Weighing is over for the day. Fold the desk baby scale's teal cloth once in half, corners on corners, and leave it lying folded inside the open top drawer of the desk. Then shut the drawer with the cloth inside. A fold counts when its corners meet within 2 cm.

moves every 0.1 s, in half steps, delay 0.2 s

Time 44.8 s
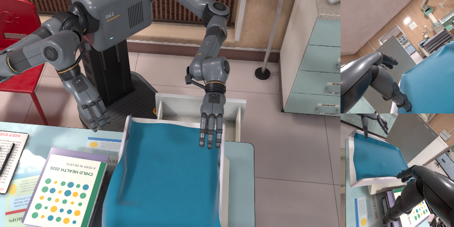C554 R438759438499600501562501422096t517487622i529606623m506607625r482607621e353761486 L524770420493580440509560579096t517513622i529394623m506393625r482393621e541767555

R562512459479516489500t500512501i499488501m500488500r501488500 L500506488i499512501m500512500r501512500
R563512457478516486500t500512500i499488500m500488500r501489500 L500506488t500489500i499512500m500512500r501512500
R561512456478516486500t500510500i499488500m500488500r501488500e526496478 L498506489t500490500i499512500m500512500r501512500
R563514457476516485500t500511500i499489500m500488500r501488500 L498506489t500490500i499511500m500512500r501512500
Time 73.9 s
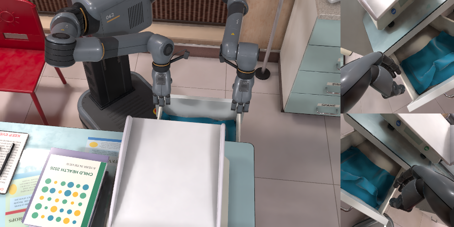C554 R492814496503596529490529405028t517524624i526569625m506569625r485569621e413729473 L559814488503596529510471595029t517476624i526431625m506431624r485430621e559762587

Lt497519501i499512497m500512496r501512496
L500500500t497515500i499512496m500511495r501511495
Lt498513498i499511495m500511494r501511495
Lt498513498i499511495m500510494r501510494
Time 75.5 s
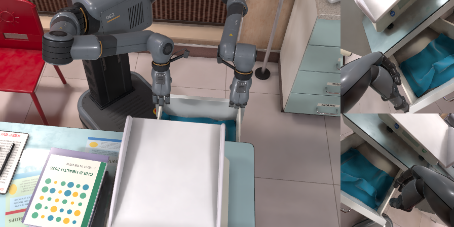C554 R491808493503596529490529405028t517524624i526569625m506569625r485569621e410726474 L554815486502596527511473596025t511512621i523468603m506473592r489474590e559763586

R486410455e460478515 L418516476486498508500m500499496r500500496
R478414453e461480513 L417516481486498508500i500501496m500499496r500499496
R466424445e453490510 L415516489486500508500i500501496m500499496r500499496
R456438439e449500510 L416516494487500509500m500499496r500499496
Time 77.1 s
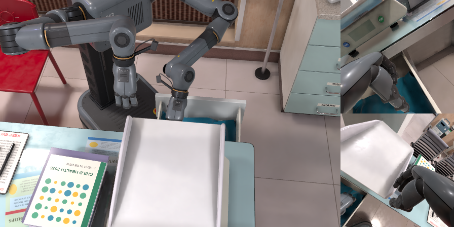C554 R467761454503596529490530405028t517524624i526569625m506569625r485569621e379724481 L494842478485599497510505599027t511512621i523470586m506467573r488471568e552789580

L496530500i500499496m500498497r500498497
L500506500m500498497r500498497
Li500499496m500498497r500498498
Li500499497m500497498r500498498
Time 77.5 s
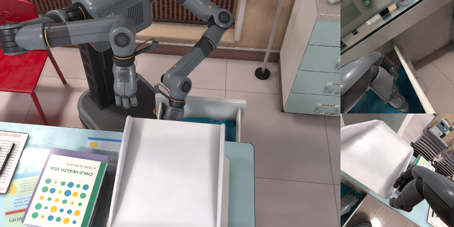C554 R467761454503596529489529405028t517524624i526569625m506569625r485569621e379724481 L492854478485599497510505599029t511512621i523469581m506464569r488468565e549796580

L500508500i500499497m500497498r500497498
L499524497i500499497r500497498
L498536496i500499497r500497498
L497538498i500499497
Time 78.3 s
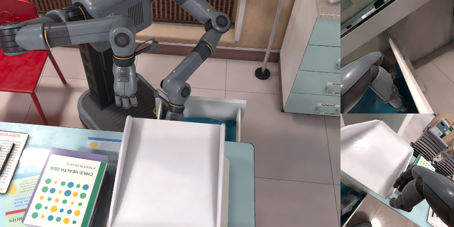C554 R467761454503596529489529405028t517524624i526569625m506569625r485569621e379724481 L491862477485599497510505599033t511512621i524466573m506460565r487462560e546800580

L513500527
L514500526i500498497
L516500524502500497500i500498498
L520500520504502493500i500498498
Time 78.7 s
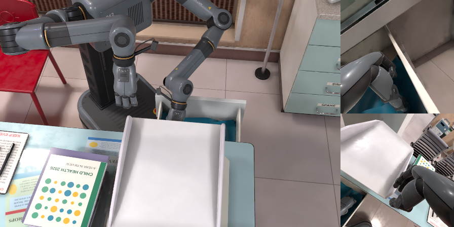C554 R467761454503596529490530405028t517524624i526569625m506569625r485569621e379724481 L494863483485599496510505599034t511512621i524463570m506460565r487462559e549799585

L523502517505502492500i500498498
L525502513505500492500i500498498
L524502511504500493500i500498498
L527502506i500498498
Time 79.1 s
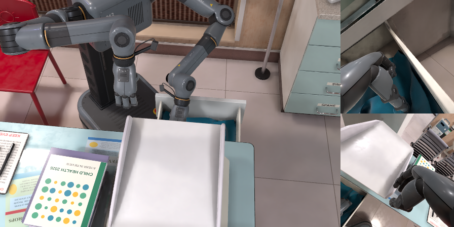C554 R467761454503596529490529405028t517524624i526569625m506569625r485569621e379724481 L499863487489599499511502599036t511512621i524461567m506460565r487462559e551797589

L531500500
L532498499
L525498497
L513500499
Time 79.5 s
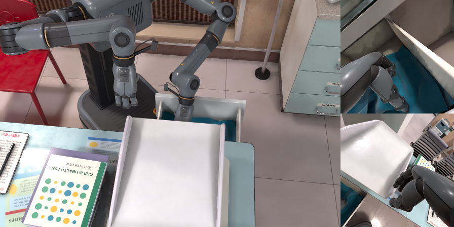C554 R467761454503596529489529405028t517524624i526569625m506569625r485569621e379724481 L505864489492600501511500599037t511512621i525458564m506460565r487462559e553795590

hold
hold
L501482498
L503464492498500499500
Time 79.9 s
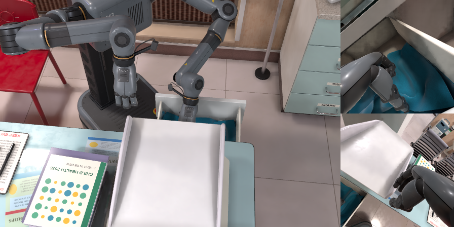C554 R467761454503596529489529405028t517524624i526569625m506569625r485569621e379724481 L508863488492600501511500599037t511512621i525458564m506460565r487462559e554794591

L511464476495500497500
L521474459489500495500
L526480448483500494500e495500482
L525486445481500493500
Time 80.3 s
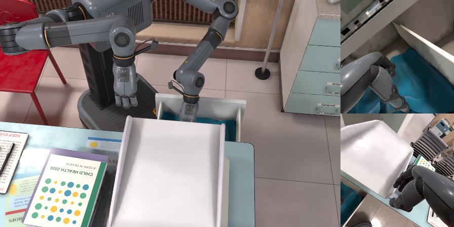C554 R467761454503596529489529405028t517524624i526569625m506569625r485569621e379724481 L509858486493600499511502599037t511512621i525458564m506460565r487462559e555791590

L524492447484498495500
L522500450488498497500
L518508457491500499500
L514514466494500498500
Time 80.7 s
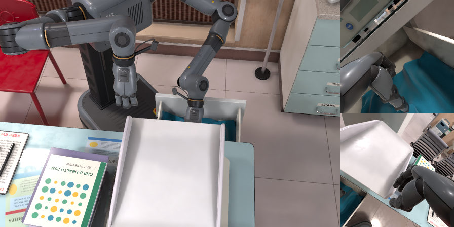C554 R467761454503596529489529405028t517524624i526569625m506569625r485569621e379724481 L515855474497599487511513599037t511512621i525458564m506460565r487462559e553792586

L509522482496500500500
L502528497
L500526507500500500500
L502518515503500499500
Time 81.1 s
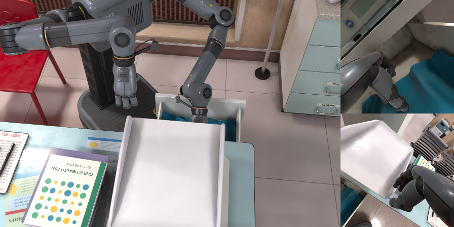C554 R467761454503596529489529405028t517524624i526569625m506569625r485569621e379724481 L518858466498598482511518598037t511512621i525458564m506460565r487462559e550795582

L504510524506500499500
L503504528506500499500
L503502528507500500500
L505504529507500500500
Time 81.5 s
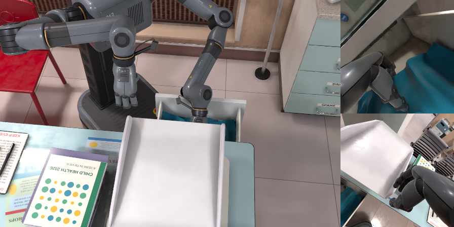C554 R467761454503596529489530405028t517524624i526569625m506569625r485569621e379724481 L518862470498599484511516598037t511512621i525458564m506460565r487462559e550797584

L504502531507500500500
L504502531507500500500
L503502528507500500500
L505504529508500498500e512480510
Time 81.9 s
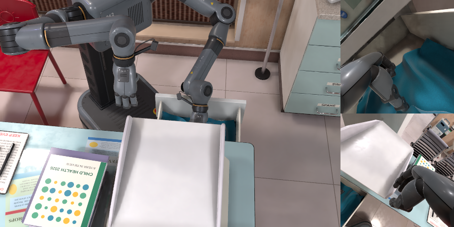C554 R467761454503596529489530405028t517524624i526569625m506569625r485569621e379724481 L519863476499599489511511599037t511512621i525458564m506460565r487462559e552795588

L503502528508500498500e511482509
L503502528507500500500e509486513
L505502529507500500500
L504498527507500500500
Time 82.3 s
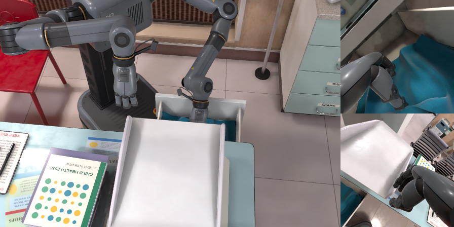C554 R467761454503596529489530405028t517524624i526569625m506569625r485569621e379724481 L520863483500600495511505599037t511512621i525458564m506460565r487462559e555792591

L503486518506500499500
L501472510
L501462503
L501458498
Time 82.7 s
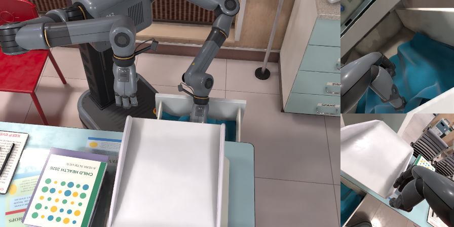C554 R467761454503596529489529405028t517524624i526569625m506569625r485569621e379723481 L521862488500600499511501599037t511512621i525458564m506460565r487462559e556789593

L499472497
L500490500
hold
hold
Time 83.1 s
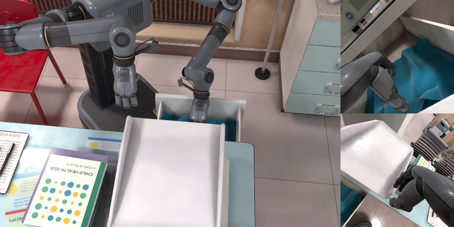C554 R467761454503596529489529405028t517524624i526569625m506569625r485569621e379723481 L521855489500600499511501599037t511512621i525458564m506460565r487462559e558785594

L502470497510500499500t505491502i499505511m500503515r501504515
L503438492520500498500t505485502i499499539m500485550r500488549
L503422492525500497500t504483502i501470558m500468557r498465558
L502422494529500495500t502487501i502465545
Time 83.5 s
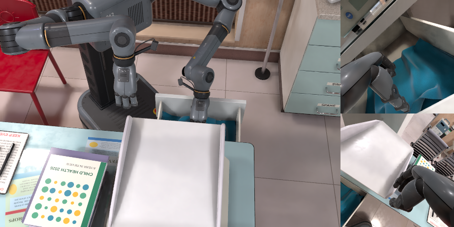C554 R467761454503596529489529405028t517524624i526569625m506569625r485569621e379723481 L522852489500600502511498599034t513511622i524460567m506461568r487464563e558782593

L503422495531500496500t501491500m500480513
L504420498533500497500t500494500
L504422498534500495500t500495500e484442447
L503426495533500497500t500493500
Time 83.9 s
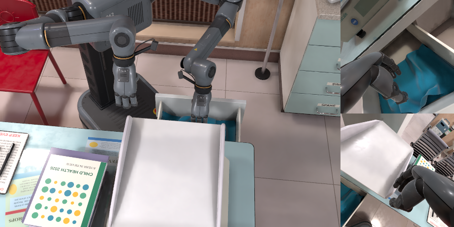C554 R467761454503596529489529405028t517524624i526569625m506569625r485569621e379723481 L522836488503597523510477597045t517492624i526431625m506431625r485431621e558769583

L500454496520500498500t500490500
L500484500t500497499i500502499m500501499
L502498501501500498500t500490499i499506499m500503499
Lt500495500i500499500m500499500
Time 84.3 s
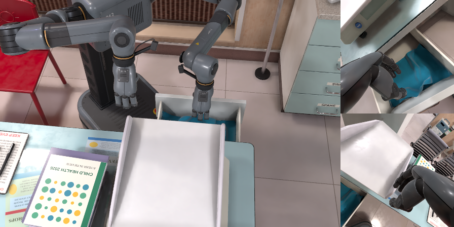C554 R467761454503596529489529405028t517524624i526569625m506569625r485569621e379724481 L523821488504590543510457590038t517484624i526429625m506430625r485429621e555760574

L505500503497500501500t500494500i500502500m500501500r500505500
R498500499 L523500524485500502500t500499500i500503500m500504500
L544500547472500503500t500494500i499510500m500510500r501509500
L557502560466500505500t500489500i499509500m500510500r500505500
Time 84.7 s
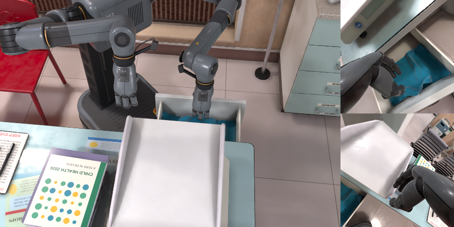C554 R467761454503596529490530405028t517524624i526569625m506569625r485569621e379724481 L523821488505590542510457590029t517476623i525431624m506430624r485430621e555760575

L556502561466500505500t500489500i500504500m500505500r500505500
L552502559466500505500t500499500i500502500m500501500r500504500e513492629
L552502557466500505500t501491497i499508498m500504499r500504500e498486622
Re500498504 L555502559466500505500t500499500i500502500m500502500r500502500e489482618
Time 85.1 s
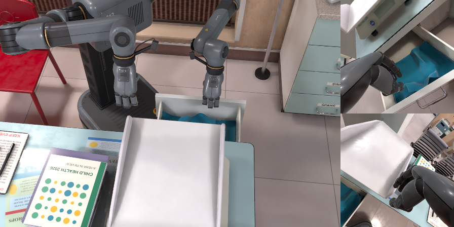C554 R467761454503596529490529405028t517524624i526569625m506569625r485569621e379724481 L534822499502598520510480597010t517467623i525441625m506441624r486438621e562761600

L555504559466500505500t500496499i500501499r500501500
L555502559465500504500t501490497i500505498m500502499
L552508557466500505500t500502500i500499500m500499500
L545516548466500505500t500497499i500502500m500502499
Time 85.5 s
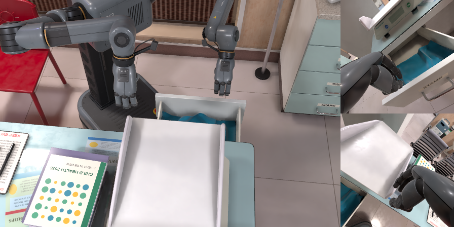C554 R467761454503596529490529405028t517524624i526569625m506569625r485569621e378723482 L546822511499600493511507599003t517463623i524444624m506443624r486442621e559757625

L536526537467500503500t500497500i500502500
L522530521475500503500t501491497i500505498m500503499
L504534509481502504500t501491497i500505498m500503499
L498534503483502504500t499506502i500496501m500497501
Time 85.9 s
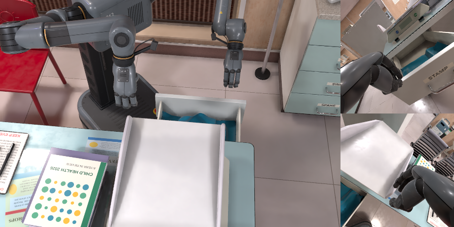C554 R467761454503596529490530405028t517524624i526569625m506569625r485569621e378723482 L555824520497595468510532594000t517459621i524446623m506444623r486442621e553752640

L500534504482500503500
L501544506477498502500e485594528
L503560507472498503500t500503501m500499501e476612527
L504570509466500505500e471610519
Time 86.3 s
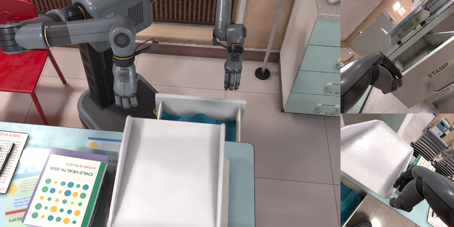C554 R467761454503596529489530405028t517524624i526569625m506569625r485569621e378723482 L556831521495589455511545588001t517461623i524444624m506443624r486442621e552763645

L502572508465500506500e472596506
L500568500469500504500e479580492
L498564492473500502500e483572478
L496554473482500503500
